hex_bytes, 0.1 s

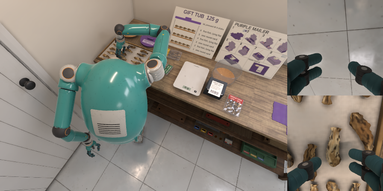R -206 858 902, -11 99 5, -46 -1 -89, 41, tips 0 -30 146, 12 28 146, -12 29 147. L -456 1338 221, 10 95 -31, 64 17 75, 39, tips 0 29 146, 12 -28 146, -12 -28 146. Base. Camera 1678, -2 86 51, 100 3 0

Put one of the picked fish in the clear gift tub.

80E80984D800800800AD3800800800800800800800800800800800800800800800AEF800800800800800800800800800800800800
